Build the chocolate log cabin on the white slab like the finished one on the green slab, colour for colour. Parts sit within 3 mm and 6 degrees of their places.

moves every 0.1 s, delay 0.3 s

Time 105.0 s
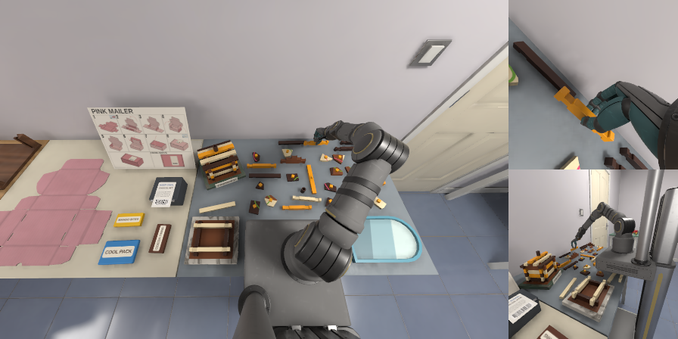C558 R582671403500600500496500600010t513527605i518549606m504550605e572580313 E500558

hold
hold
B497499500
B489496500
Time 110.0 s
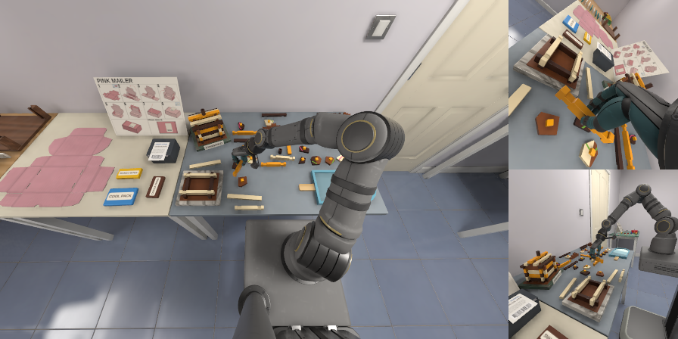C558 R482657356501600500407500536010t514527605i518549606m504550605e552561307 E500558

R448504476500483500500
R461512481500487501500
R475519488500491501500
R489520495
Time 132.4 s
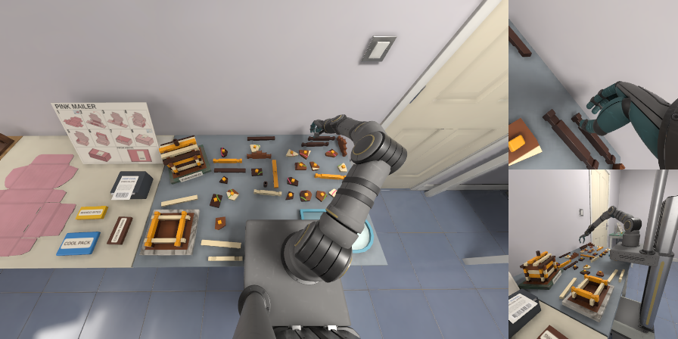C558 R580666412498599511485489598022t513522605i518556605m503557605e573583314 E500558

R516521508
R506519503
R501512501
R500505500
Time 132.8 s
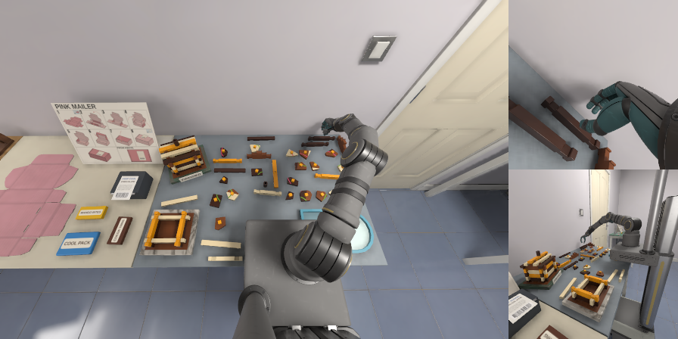C558 R595671419499599512499488599022t513522605i518556605m503557605e573596319 E500558

hold
hold
hold
hold
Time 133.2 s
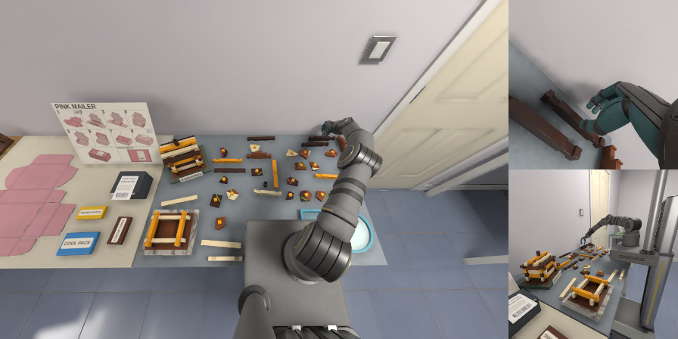C558 R596675419500599512499488599022t513522605i518556605m503557605e573601321 E500558

hold
hold
hold
R499500500
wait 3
R499505500
R498511499
R498517499
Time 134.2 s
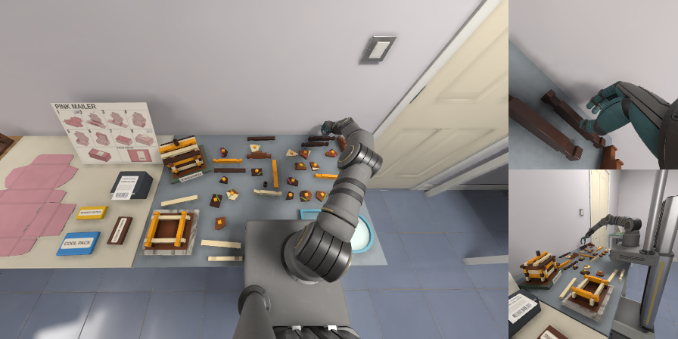C558 R596675419500599512499488599022t513522605i518556605m503557605e573600321 E500558

R498518499t500504500i499497500m500497500
R499514500500499500500t500506500i499495500m500495500
R499509500t500506500i500495500m500495500
Rt500505500i500495500m500495500
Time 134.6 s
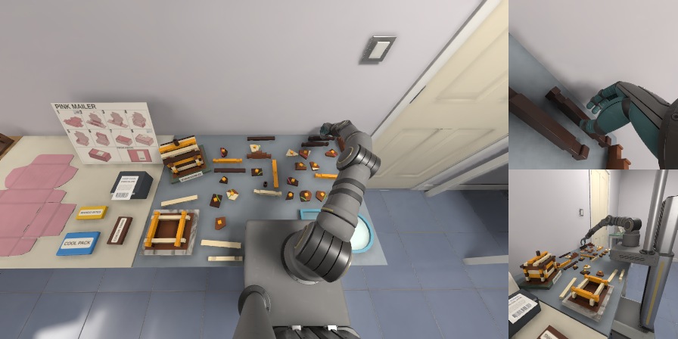C558 R595679419500599512500488599022t513522605i518556605m503557605e573602321 E500558

Ri500494500m500495500
Rt500502499i500498499m500499499
Rt501507498i500497498m500499499
Rt501510497i500496498m500499499
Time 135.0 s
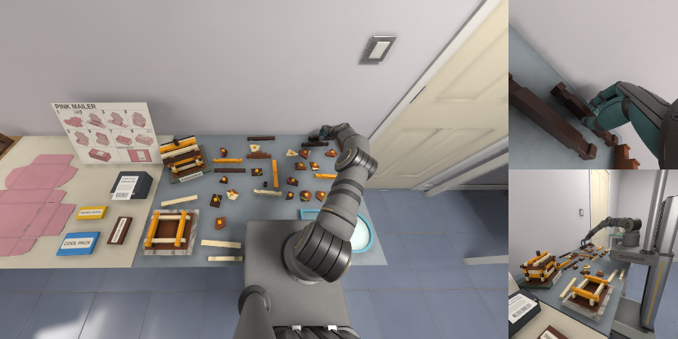C558 R595682419500599512499488599012t513527605i518551606m503551606e573606321 E500558

Rm500498499
Ri499494499m500497499
R500499500i499494498
R500493500
R500485500
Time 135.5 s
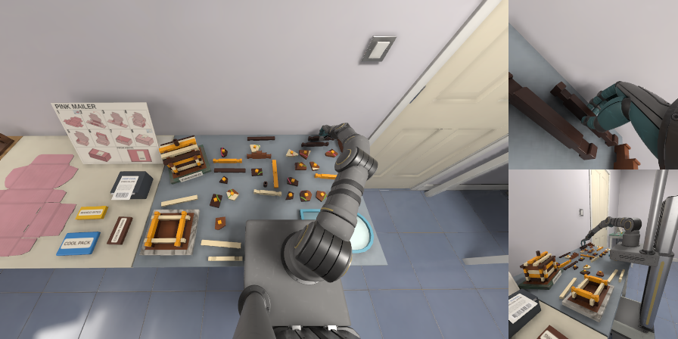C558 R595682419500599512499488599010t513528604i518551605m503551605e573606321 E500558

R496473497
R489465493
R474468483
R460475474
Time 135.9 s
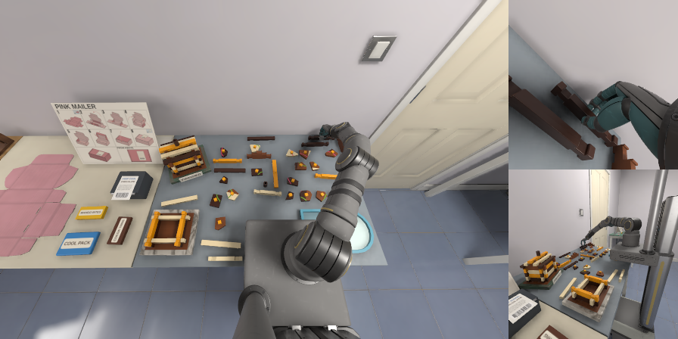C558 R595680419500599512499488599010t513528604i517551605m503551605e573604321 E500558

R450485467
R445490465
R444494464
R444495464
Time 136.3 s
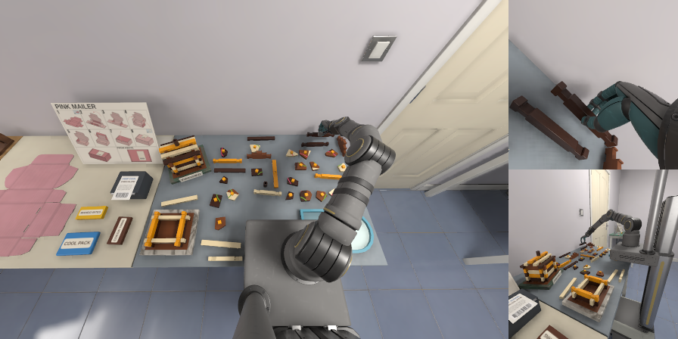C558 R587670414500599513499487599010t513528604i517551605m503551605e573588317 E500558

R444496464
R445496464
R445495464
R445495465
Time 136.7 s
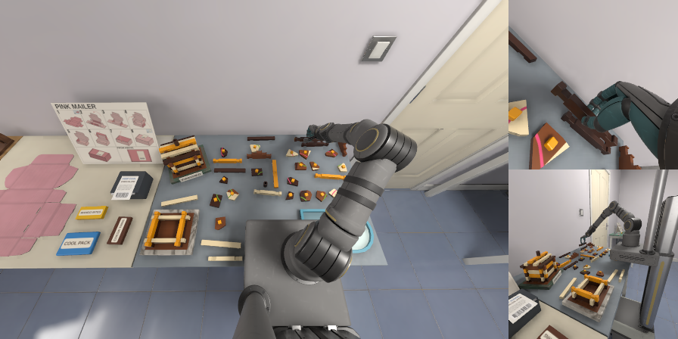C558 R568667402500599513499487599010t513528604i517551605m503551605e569573310 E500558

R445495465e474479489
R446495465e474482490
R446495465e473483489
R445495465e471485490
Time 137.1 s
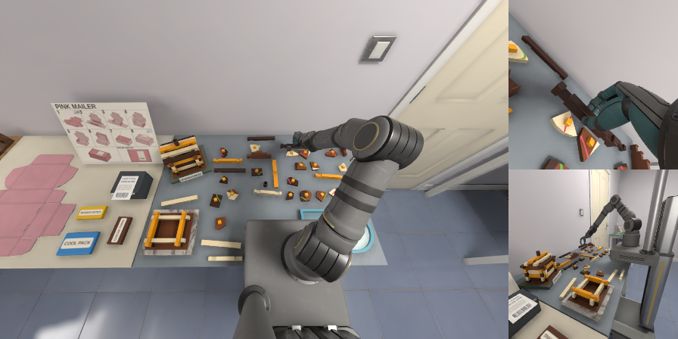C558 R548665389500599513499487599010t513528604i517551605m503551605e561563306 E500558

R445495465e471487490
R445495464e472489490
R446495465
R446495465
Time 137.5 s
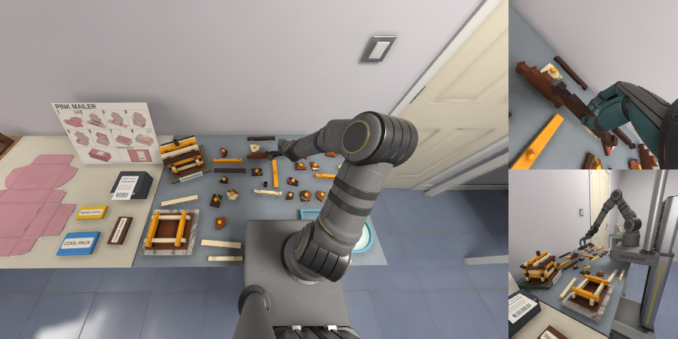C558 R528663376500599513499487599010t513528604i517551605m503551605e551557302 E500558

R446495465
R445495465
R446495465
R446494465
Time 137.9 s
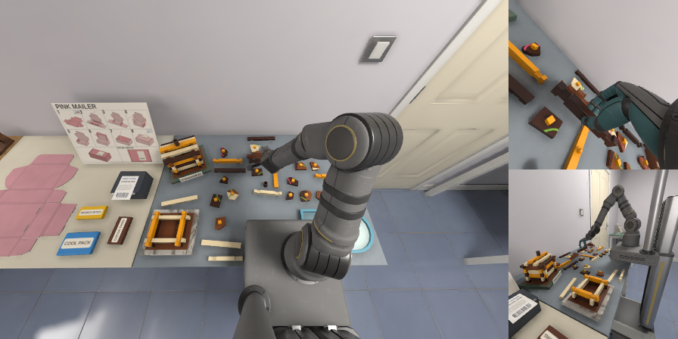C558 R509662364500599513499487599010t513528604i517551605m503551605e541554299 E500558

R446494465
R445494465e479508507
R445495465t499508498
R446495465
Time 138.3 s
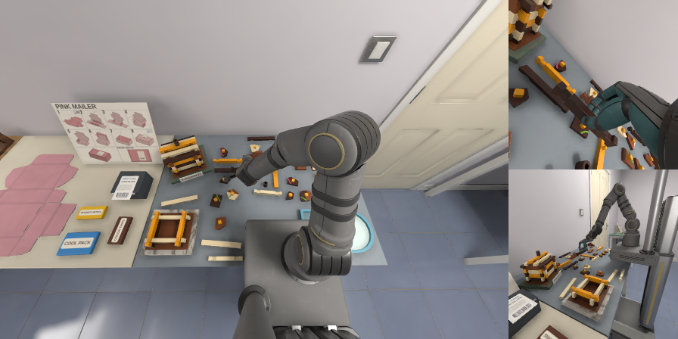C558 R489660351500599513499487599010t513528604i517551605m503551605e533553297 E500558

R446495465
R446494465
R446495466
R446494466
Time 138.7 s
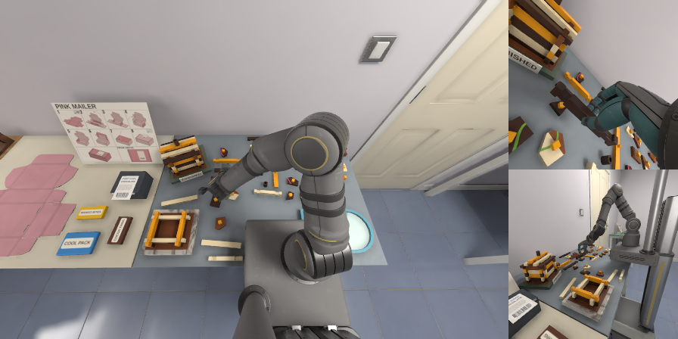C558 R469658338500599513499487599010t512528605i517550605m503551605e524556300 E500558

R446495465499500501500
R446494465t501509497
R446495465
R447495466
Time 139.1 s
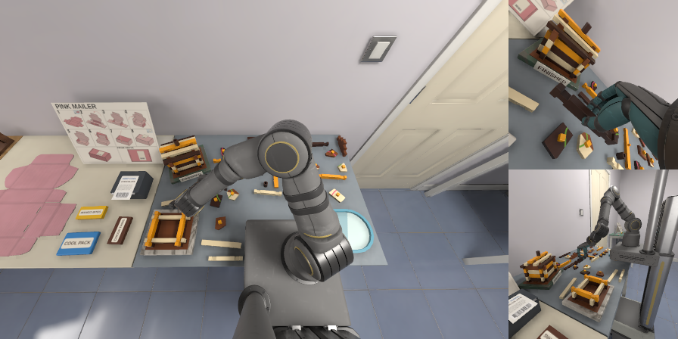C558 R449656326500599512499488599010t511528605i517550605m503551605e512563302 E500558

R448496466
R451498468
R462508475
R475517484
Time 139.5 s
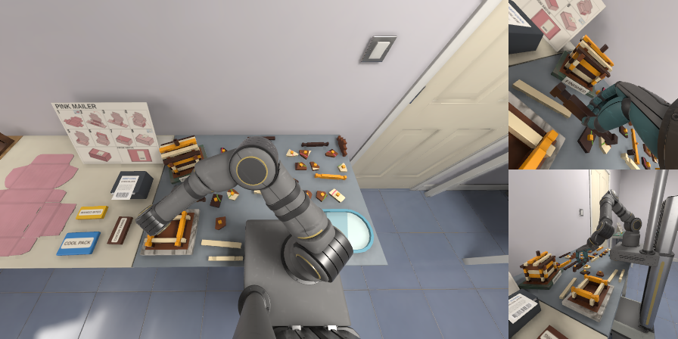C558 R430655313500599512499488599010t512528604i517550605m503551605e499571299 E500558

R488520493
R495516498
R500510500
R501506501
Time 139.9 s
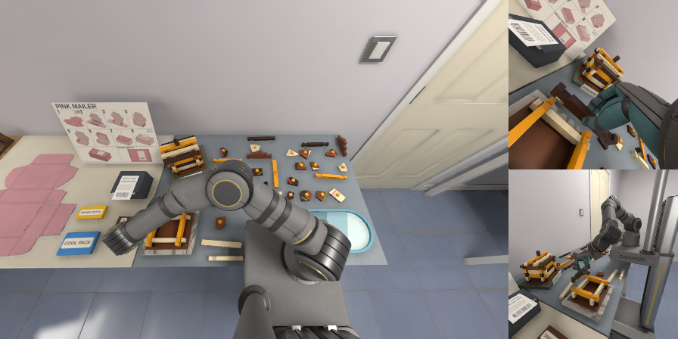C558 R415657303500599512499488599010t512528604i517550605m503551605e487582293 E500558

hold
Rt502508498i500495499
hold
hold
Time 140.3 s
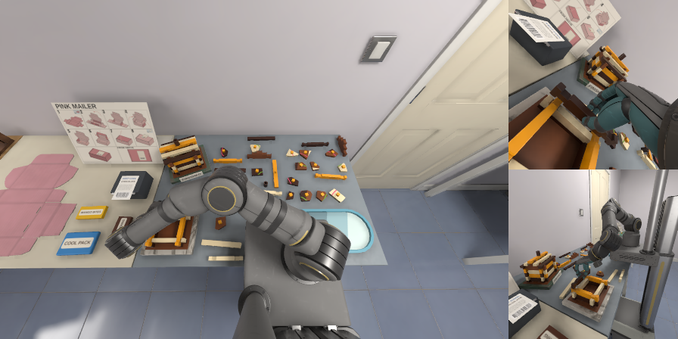C558 R414662302500599512499488599010t512528604i517550605m503551605e485585292 E500558

hold
hold
R502499501
hold
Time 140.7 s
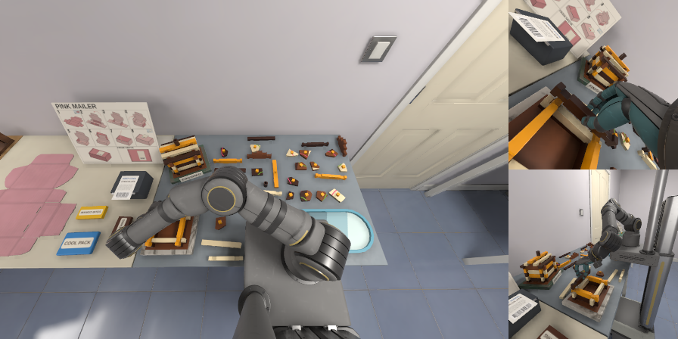C558 R414662302500599512499488599010t513528605i518550606m503551605e485585292 E500558

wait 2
R501500501499500500500
R501503501498500500500
R501507501
R501510500498500500500
R501511500
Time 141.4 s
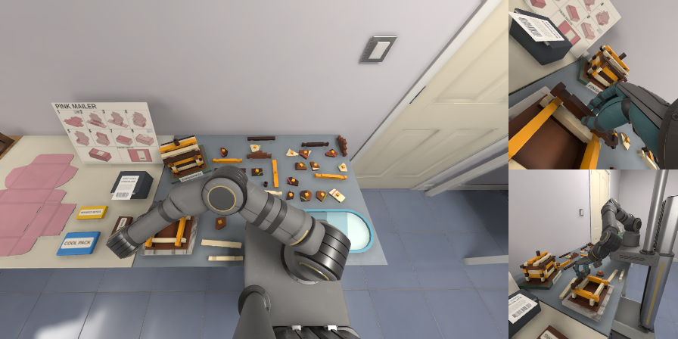C558 R414662303500599512499488599010t513528605i518550606m503551605e485585292 E500558

R501509500
hold
hold
hold
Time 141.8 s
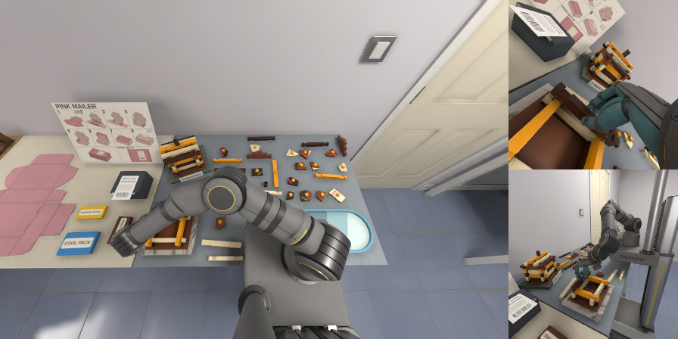C558 R414666302500600509499491600010t513528605i518550606m503551605e485586293 E500558

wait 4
Rt500504499i500498499m500498499
Rt500499500i500499500m500499500
Ri500501500m500501500
Rt500499500i500502500m500502500
Rt500498500i500503500m500503500
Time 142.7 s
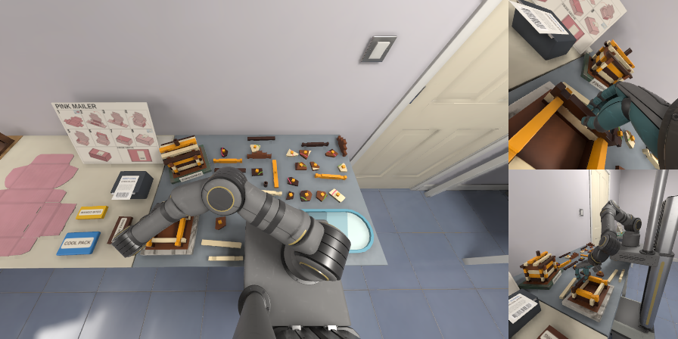C558 R414667302500600509499491600010t512528605i518550606m503551605e484587293 E500558

Rt500497500i500503500m500503500
Rt500496500i500504500m500504500
hold
hold
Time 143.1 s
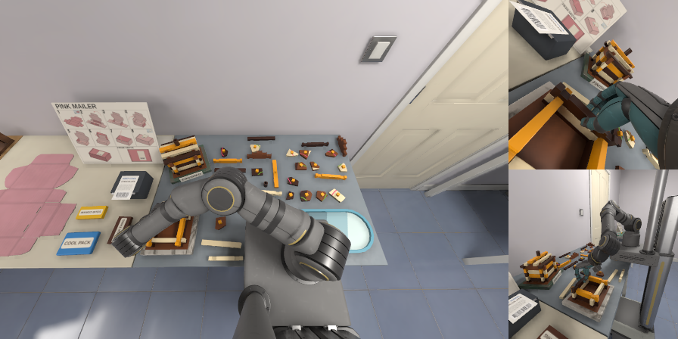C558 R414667302500600509499491600014t512526605i518553606m503553605e484587293 E500558

hold
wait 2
R501495501
R501488501
R508481505
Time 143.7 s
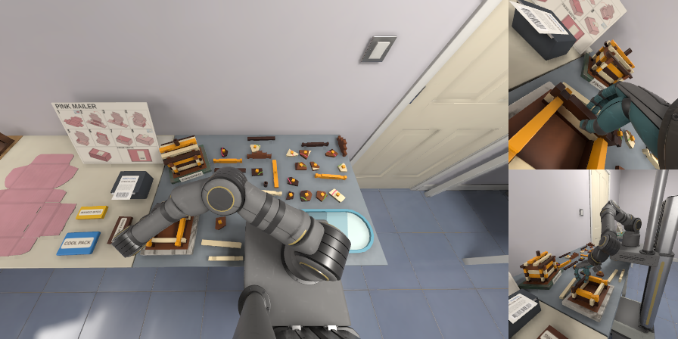C558 R414667302500600509499491600022t512522605i518557606m503557605e484587293 E500558

R519478511
R533481520
R545487528499500500500
R553494533e540470523
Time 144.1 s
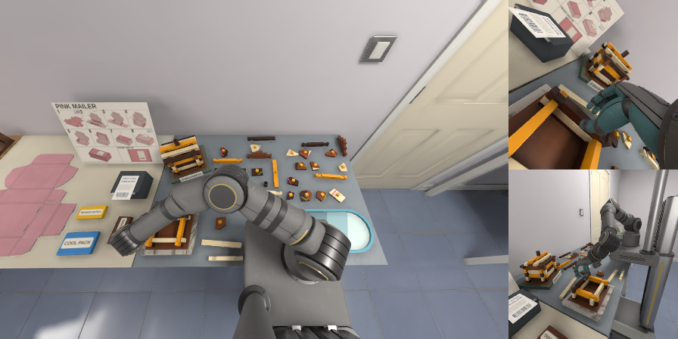C558 R415663303500600509499491600022t512522605i518557606m503557605e486585293 E500558

R557499535
R557502536499499500500
R557503536
R557503536499500499500
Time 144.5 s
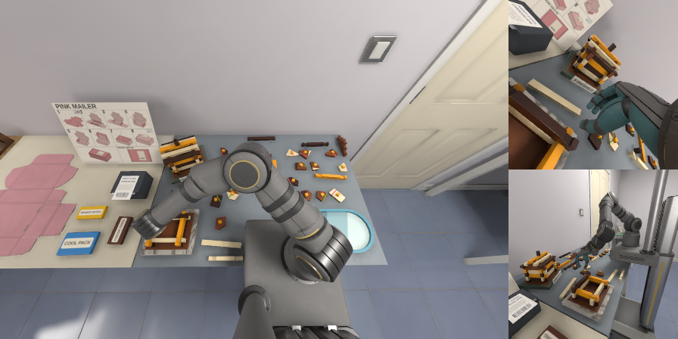C558 R431659313499600509499491600022t512522605i518557606m503557605e497574300 E500558

R557502535
R557502535499500499500
R557502535499500500500
R558502535
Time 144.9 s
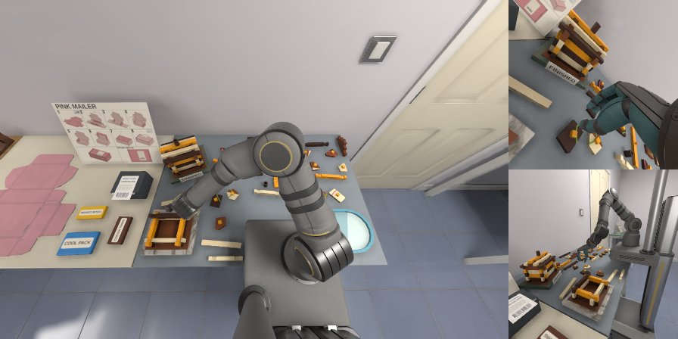C558 R451660326499600508498492600022t512522605i518557606m503557605e512565304 E500558

R557502535499500500500
R557503535
R557503535499500499500
R557502535499500499500
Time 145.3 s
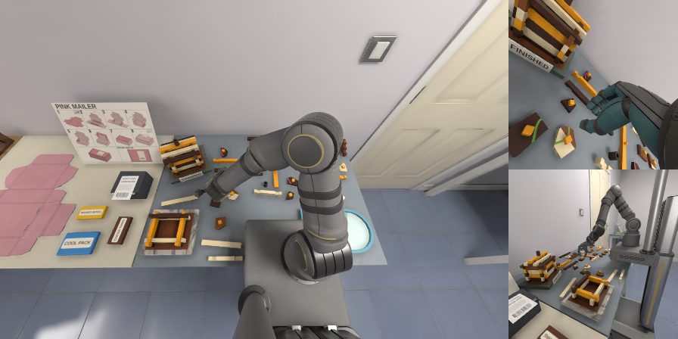C558 R471661338499600507498493600022t512522605i518557606m503557605e525557301 E500558

R557502535
R557502535499500500500e524499499
R557503535
R557503536499500500500
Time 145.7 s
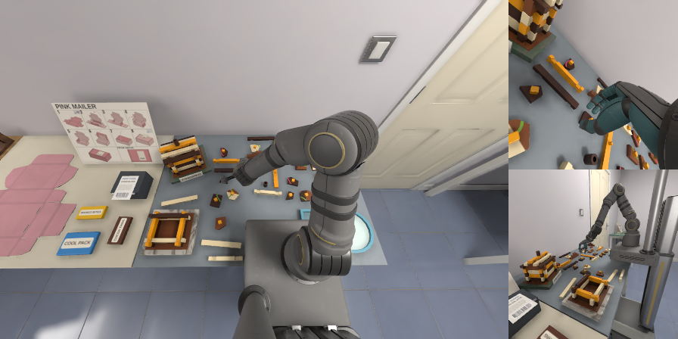C558 R491662351500600505497495600022t512522605i518557606m503557605e534554298 E500558

R557502535
R557502535499500500500
R557502535
R557503535
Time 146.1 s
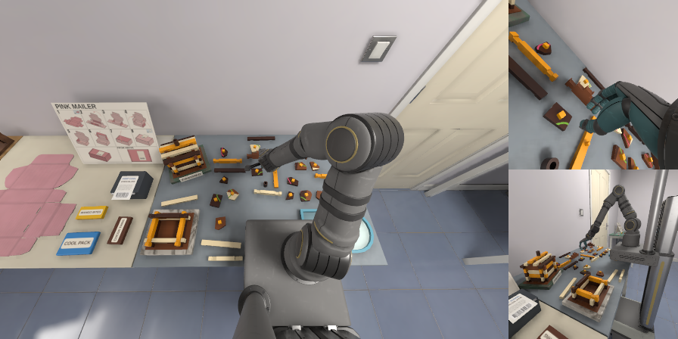C558 R511663363500600504497496600022t512522605i518557606m503557605e542554298 E500558

R557503535500500500500
R557502535499500500500
R556502536
R556502536
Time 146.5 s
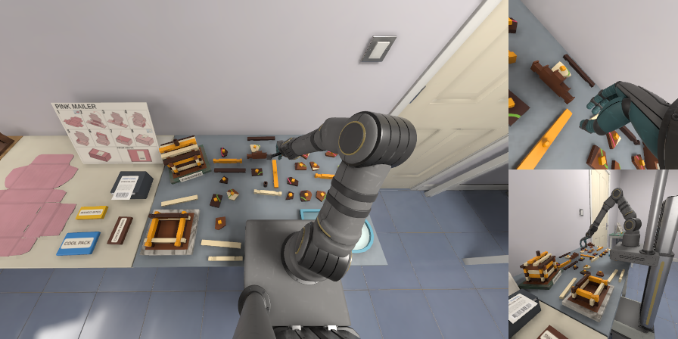C558 R531664376499600503497497600022t512522605i518557606m503557605e550556301 E500558

R556503535500499499500
R557502535
R556502535499500500500e505524522
R555503535e505529524
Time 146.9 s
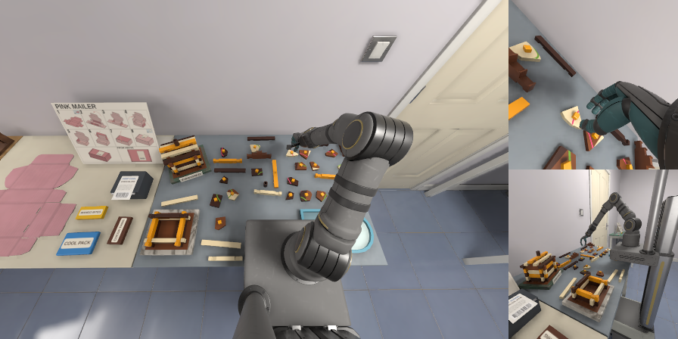C558 R551665388499600502497498600022t512522605i518557606m503557605e555561306 E500558

R554503534
R547508530500500499500
R537515523
R522520514
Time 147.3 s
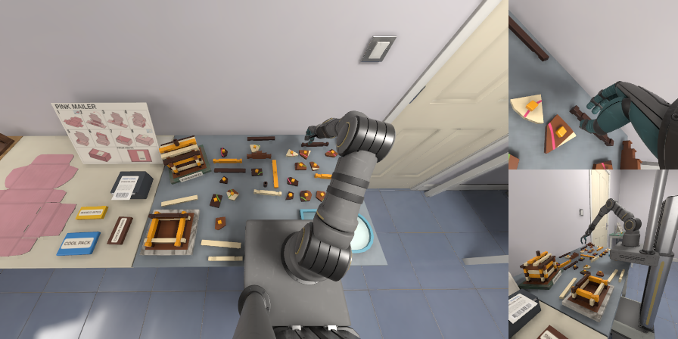C558 R571666401499600500496500600022t512522605i518557606m503557605e558570314 E500558

R511520507
R504515502
hold
R500502500
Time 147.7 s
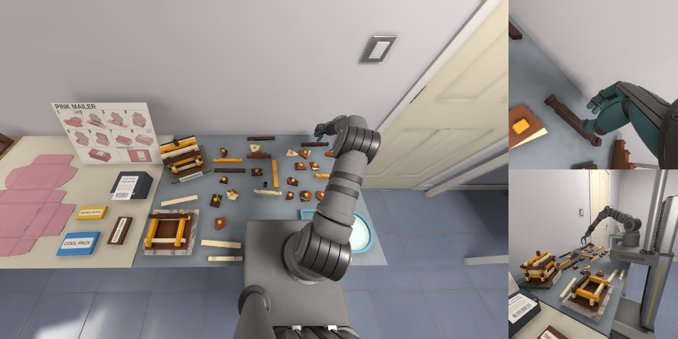C558 R583672408500600500496500600022t512522605i518557606m503557605e561582320 E500558

hold
hold
hold
hold
hold
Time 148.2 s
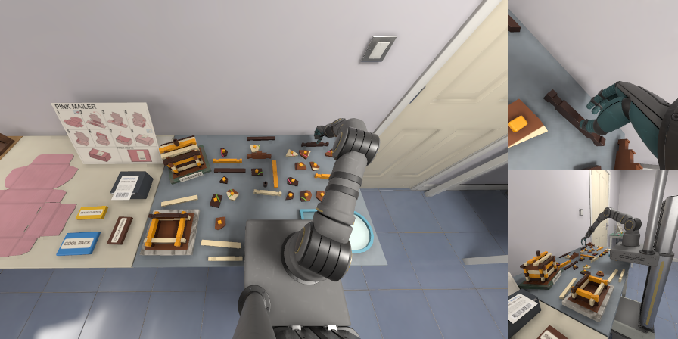C558 R584675408500600500496500600022t512522605i518557606m503557605e563585321 E500558

R499500499
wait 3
R500505500
R500512500
R500517500
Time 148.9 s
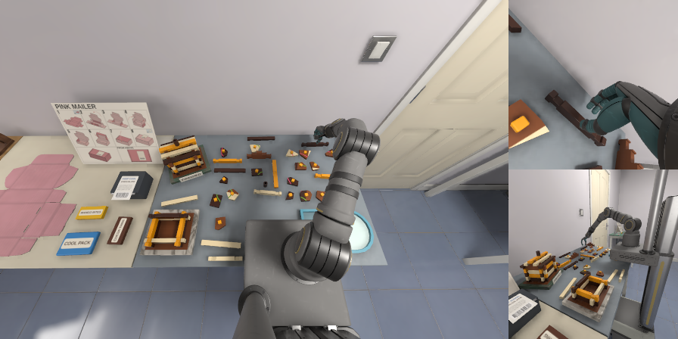C558 R584675408500600500496500600022t512522605i518557606m503557605e563585321 E500558

R501519500t501505500i500496500m500497500
R501514500t501507500i500494500m500495500
R500510500i500494500m500495500
Rt500506500i500494500m500494500
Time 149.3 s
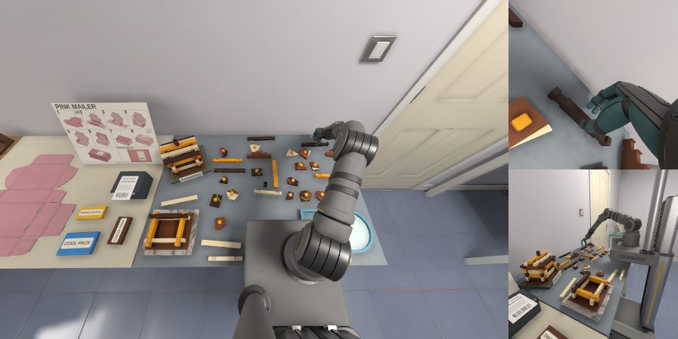C558 R583679408500600500496500600022t512522605i518556606m503557605e564587322 E500558

Rt500501500i500498500m500494500
Rt500503499i500497499m500499499
Rt501508498i500495498m500499499
Rt501511496i500493497m500499498
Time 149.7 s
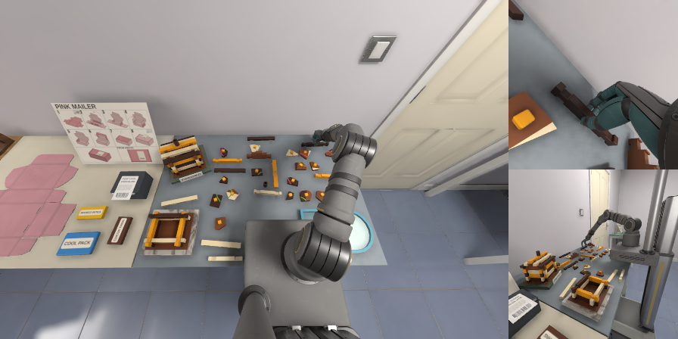C558 R583682408500600500496500600011t513527605i518551606m503551606e565590322 E500558

hold
Ri499494498m500498499
R501499500t501509497
R501492500
R501484500
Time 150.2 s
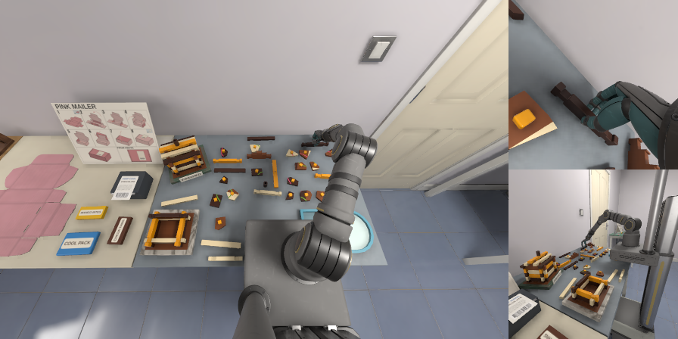C558 R583682408500600500496500600010t513528605i518550605m503551605e565590322 E500558

R500472500
R500464499
R499463499
R500469500
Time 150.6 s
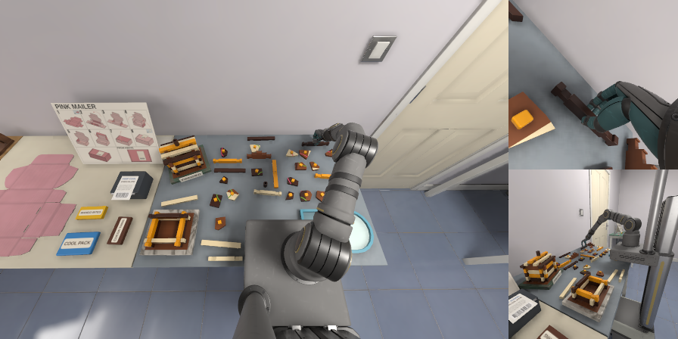C558 R584680408500600500496500600010t513528604i517551606m503551605e564589322 E500558

R500481500
R500491500
hold
R500499500
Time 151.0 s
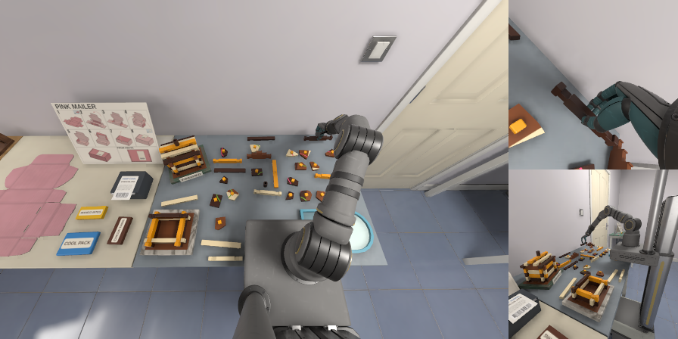C558 R584668408500600500496500600010t513528604i517551606m503551605e562581320 E500558

hold
B499500500
B490500500
B476500500
B464500500
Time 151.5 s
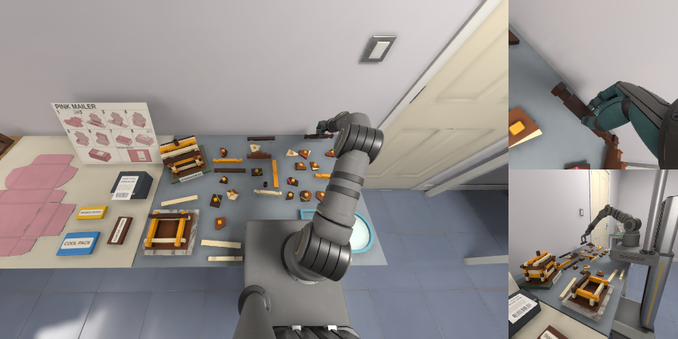C558 R584666408500600500496500600010t513528604i517551606m503551605e561580319 E500558

B461500500
B470500500
hold
hold
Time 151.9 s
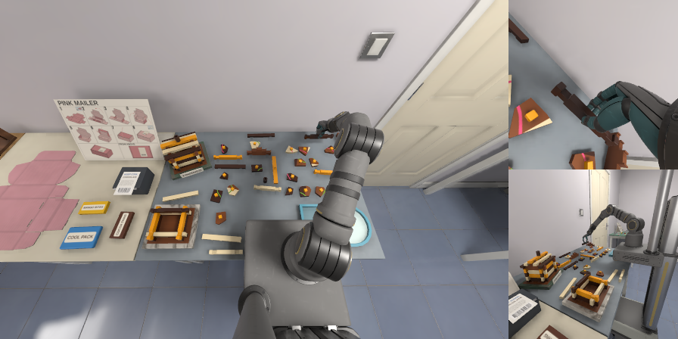C558 R584666408500600500496500600010t513528604i517551606m503551605e561580319 E500558

hold
hold
hold
hold
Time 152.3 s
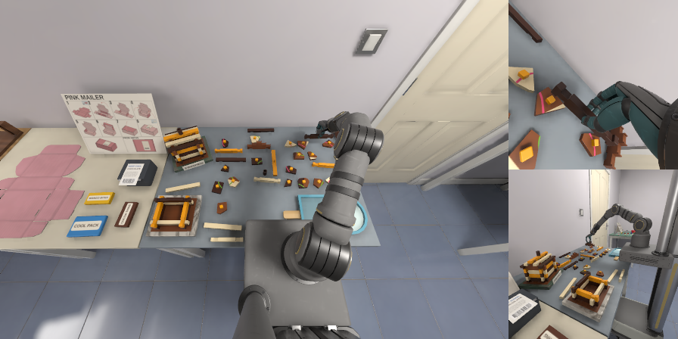C558 R584666408500600500496500600010t513528604i517551606m503551605e561580320 E500558

hold
R500492500
R498484498
R488477492
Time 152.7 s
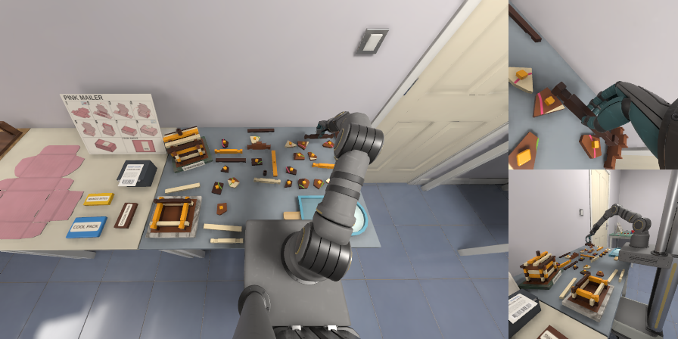C558 R584666408500600500496500600010t513528604i517551606m503551605e561580319 E500558

R475476484
R461481475
R451488468
R446494464
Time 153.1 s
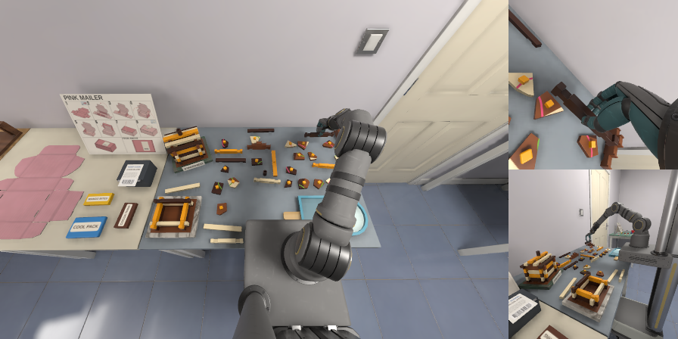C558 R581661406500600500497500600010t513528604i517551606m503551605e560577318 E500558

R444497463
R444499463
R444499463
R444499463t500508498i500493498m501497499
